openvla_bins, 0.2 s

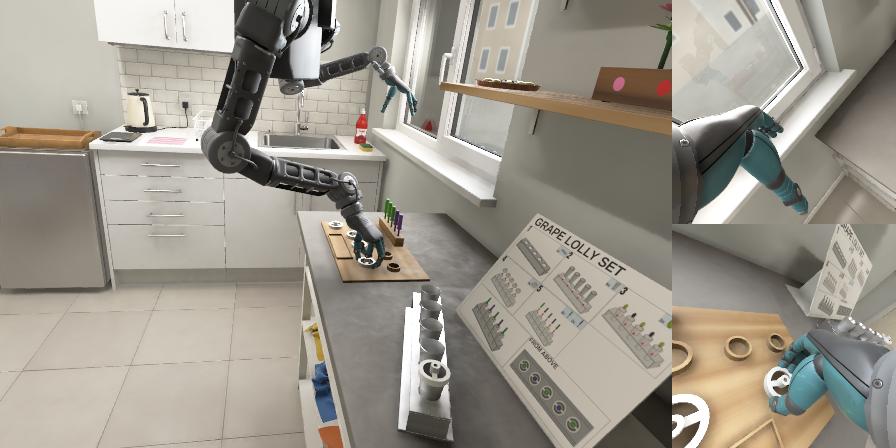R 91 104 1187, -8 93 37, 76 29 -58, 43, tips 15 17 124, 24 75 125, 6 75 125, -10 40 63. L 247 -447 1624, -8 92 37, -98 -14 12, 96, tips 15 12 123, 21 -106 124, 4 -106 125, -13 -107 122. Base. Camera 553, 8 -92 -37

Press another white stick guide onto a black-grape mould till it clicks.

130 118 117 128 129 128 76 128 129 128 128 127 128 128 126 128 128 128 127 128 128 128 128 128 128 255 128 128 128 128 128 128 128 128 128 128 128 128 128 128 128
